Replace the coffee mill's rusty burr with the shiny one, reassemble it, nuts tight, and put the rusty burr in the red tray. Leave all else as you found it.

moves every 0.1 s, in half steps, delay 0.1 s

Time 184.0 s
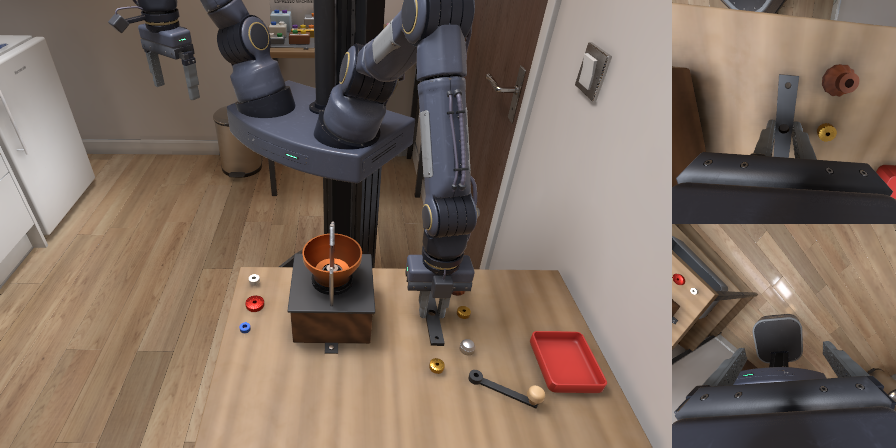C537 R414596494500600500421500561110e402515568 L545669403500600500600500499024e538544443

L491424500
L480394502
L461378503
L443380504
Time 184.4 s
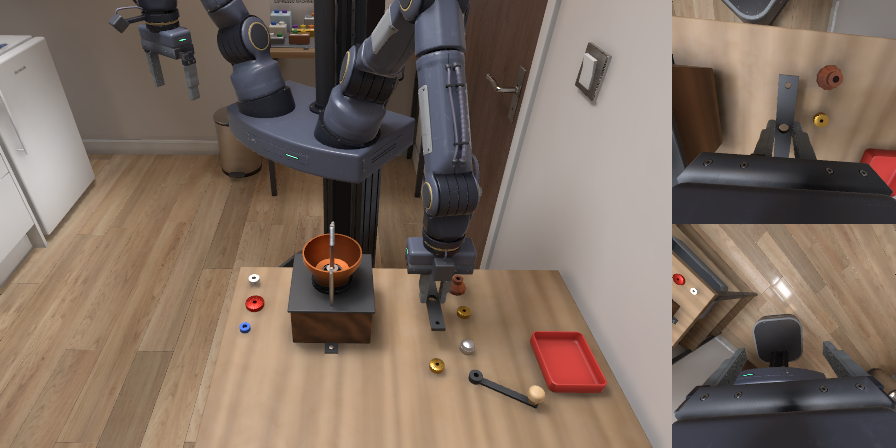C537 R414596493500600500421500561110e402515568 L543656403500600499600500499024e536535450

L426384502
L417392503
L408400503
L402408504
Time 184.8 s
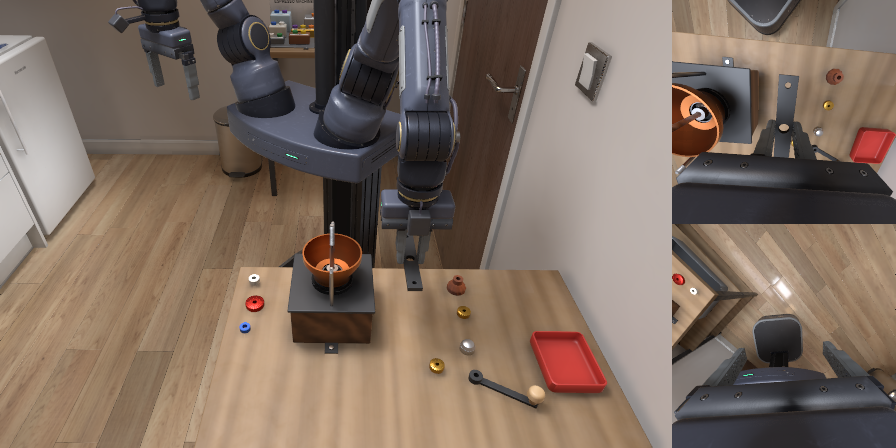C537 R414596494500600500421500561110e402515568 L531635403501600499600499499024e531522463

L396416503
L394424502
L406444504
L429464503
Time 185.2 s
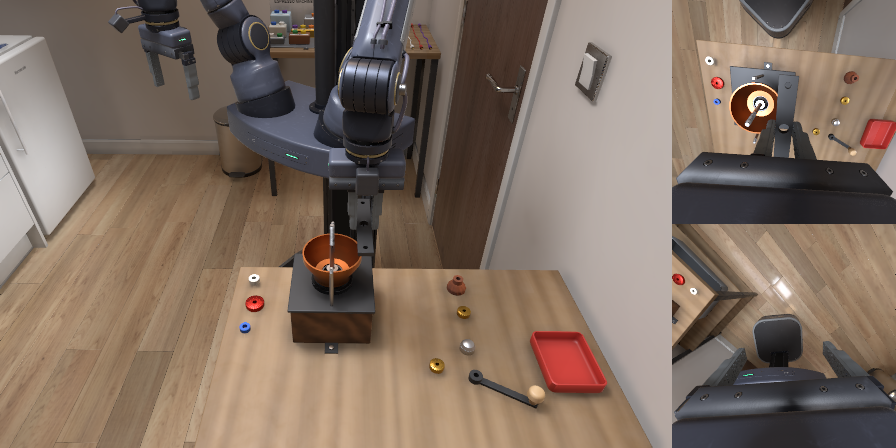C537 R413596494500600500421500561110e402515568 L508615403501600500600499499024e527518469

L458496503e491506489
L480524502
L497550502
L501560502
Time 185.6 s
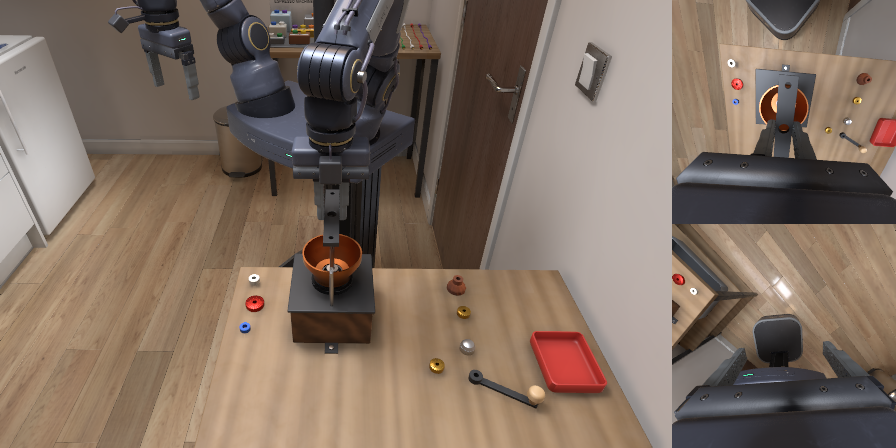C537 R413596494500600500421500561110e402515568 L498612403501600500600499499024e525518468

L502550503
L501528502
L501512502
hold
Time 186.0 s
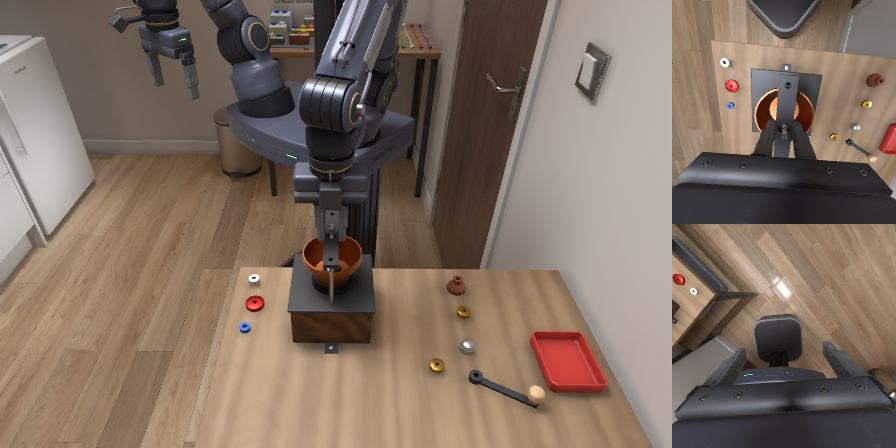C537 R413596494500600500421500561110e402515568 L497623403500600500600500499024e523521463

hold
hold
L500506504
L500516504
L500514504
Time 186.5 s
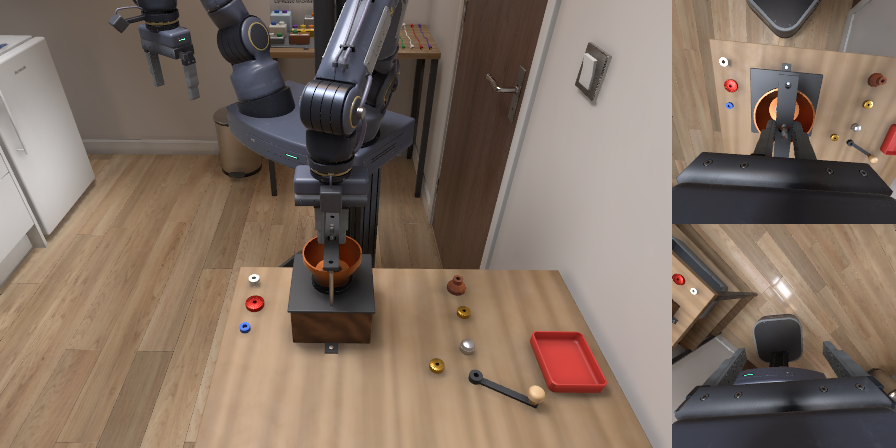C537 R413596494500600500421500561110e402515568 L498624403500600500600500499024e523521463

hold
hold
hold
L501506502
L501512502
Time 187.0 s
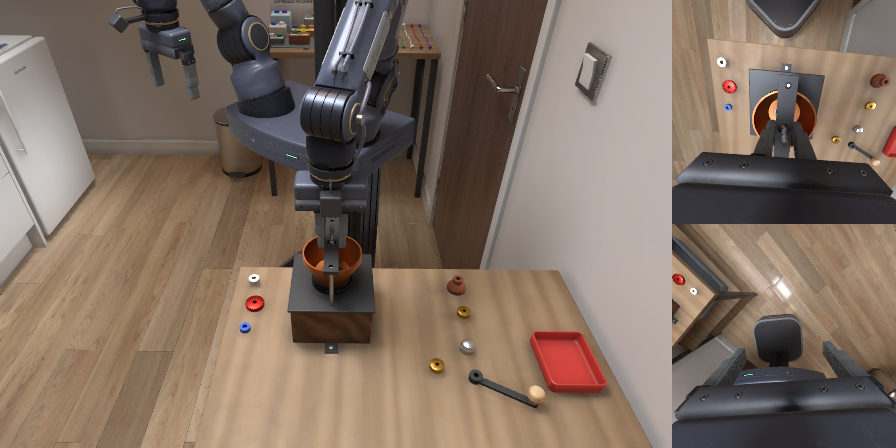C537 R413596494500600500421500561110e402515568 L497627403500600500600500499024e522522462

L501514502
L501510502500500500513
L501506502
hold
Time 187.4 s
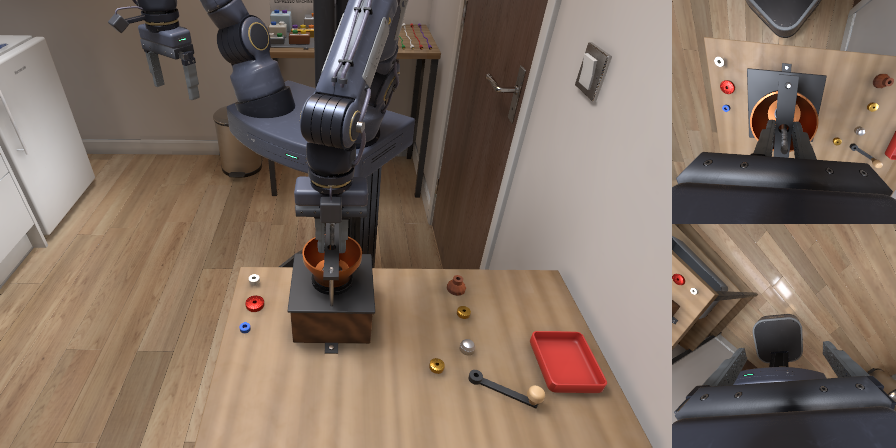C537 R413596494500600500421500561110e402515568 L498629403500600500600500499024e522523461

L499498503
hold
hold
hold
L501480502
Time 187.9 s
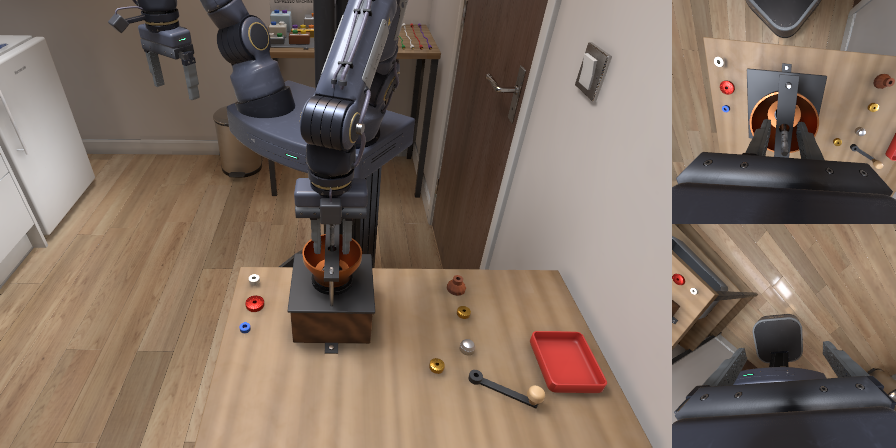C537 R413596494500600500421500561110e402515568 L497630403500600500600500499037e521523460

L501456502
L499424503
L498406505500500500497
L489418509500498500500
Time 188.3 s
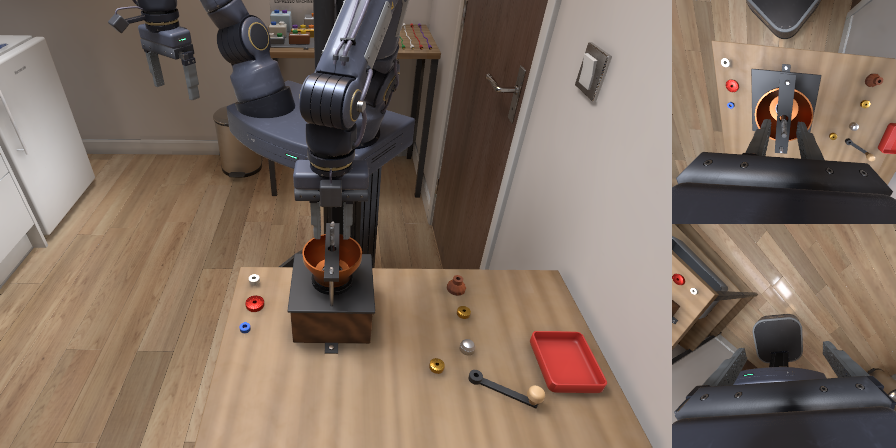C537 R413596494500600500421500561110e402515568 L497619403500600500600500499037e523520464

L473452517500494500500
L440496531500488500500
L413530546500480500500
L398562554500470500500
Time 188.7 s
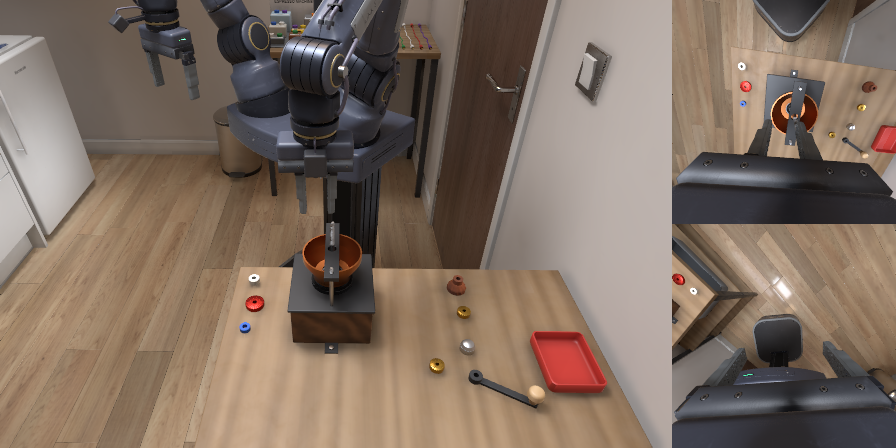C537 R414596494500600500421500561110e402515568 L489612408500600500600500505034e524517469

L402578554500464500500
L406596552501454502500
L416604547499448503500
L430614539498450501500
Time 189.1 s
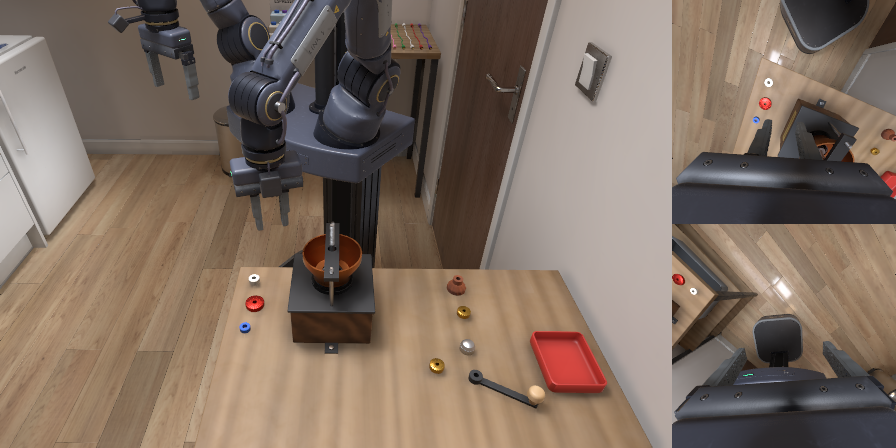C537 R413596494500600500421500561110e402515568 L469629418500600500594500533034e511520464

L444620531500456500500
L462610523500462500500
L482586512499470503500
L492560507499480503500
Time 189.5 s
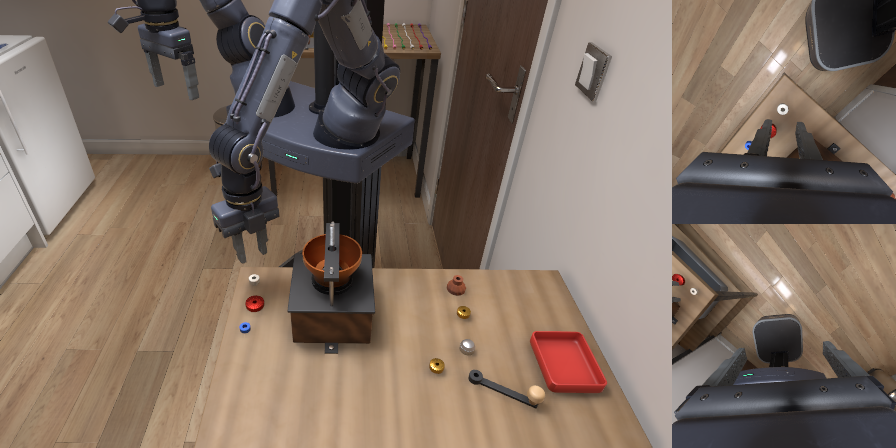C537 R413596494500600500421500561110e402515568 L458653423501600500580499560034e492530458

L499536503500488500500
L500514500
L501504502
hold
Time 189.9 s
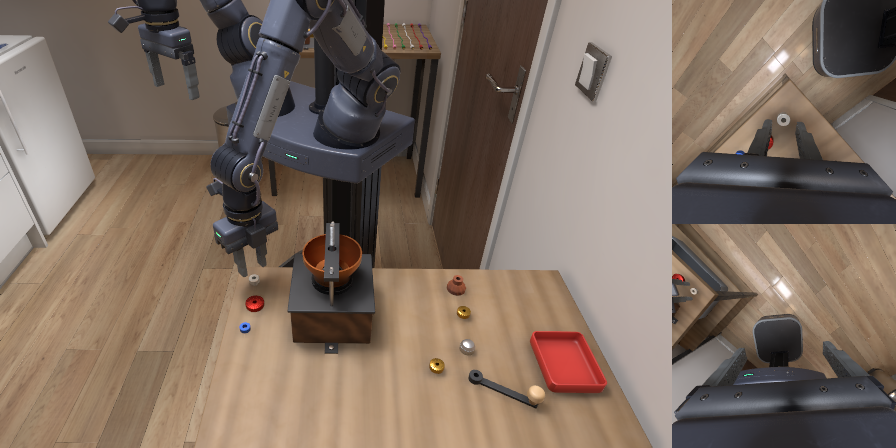C537 R413596494500600500421500561110e402515568 L457660424501600500575499566034e486535455

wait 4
L503498501
hold
hold
hold
L501518502
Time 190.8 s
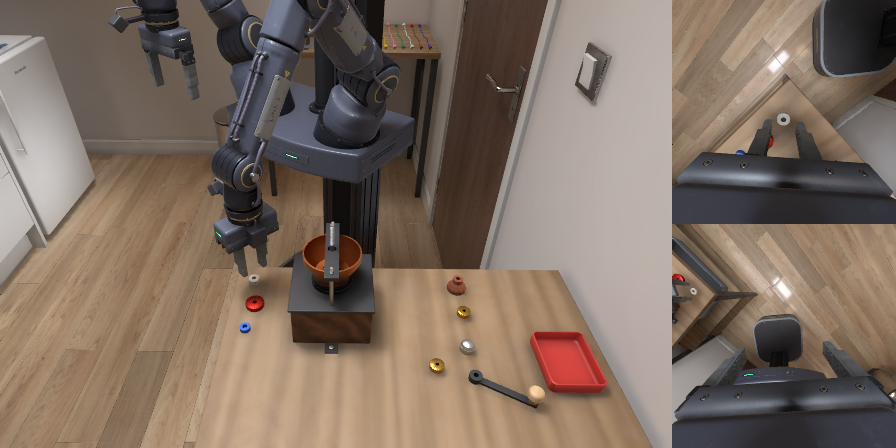C537 R413596494500600500421500561110e402515568 L458660424501600500576499565034e487535455

L498534501
L499538503
L500528500
L501516502
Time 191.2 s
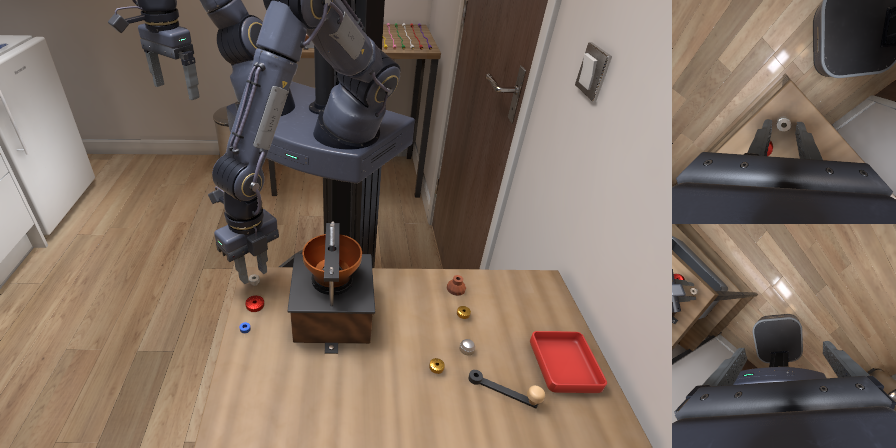C537 R413596494500600500421500561110e402515568 L457665424501600500576499565034e484539453

L501504502
hold
L501498502498500501478
hold
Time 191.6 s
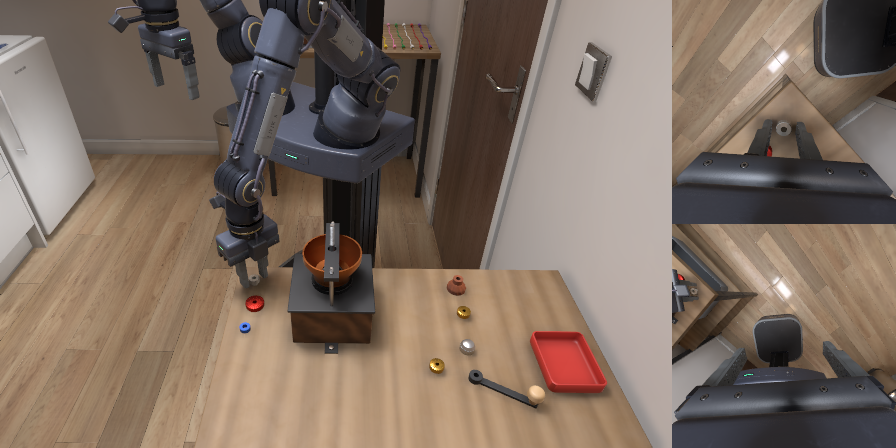C537 R413596494500600500421500561110e402515568 L458668424501600500576499565034e483540452

hold
hold
hold
hold
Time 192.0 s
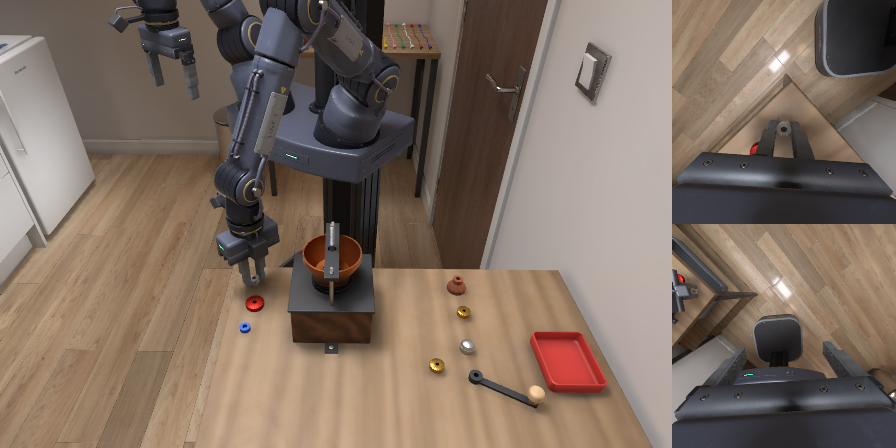C537 R413596494500600500421500561110e402515568 L457668424500600500576500565021e483540452

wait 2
L503482501500498500500
L504462500500496500500
L510428497500492500500
L518402492500488500500e552442533
